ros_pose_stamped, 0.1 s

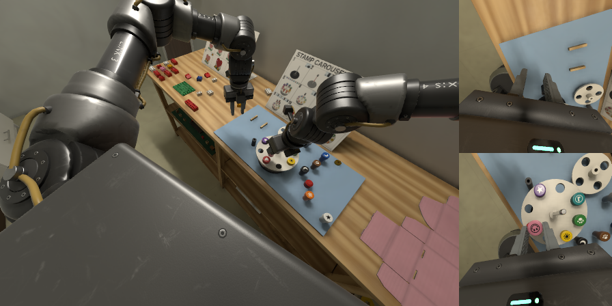R 467 74 147, 22 29 -93, 80 -60 0, 29. L 580 296 134, 0 0 -100, 70 -71 0, 34. Camera 110 38 598, 47 30 -83, 54 -84 0
right_pose: {position: {x: 0.4666, y: 0.0737, z: 0.1472}, orientation: {x: -0.878, y: -0.441, z: -0.169, w: 0.083}}
right_gripper: {position: 0.0287}
left_pose: {position: {x: 0.5799, y: 0.2958, z: 0.1345}, orientation: {x: 0.925, y: 0.380, z: 0.000, w: 0.002}}
left_gripper: {position: 0.0338}

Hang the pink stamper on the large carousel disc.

right_pose: {position: {x: 0.4599, y: 0.0962, z: 0.1410}, orientation: {x: -0.854, y: -0.485, z: -0.163, w: 0.096}}
right_gripper: {position: 0.0239}
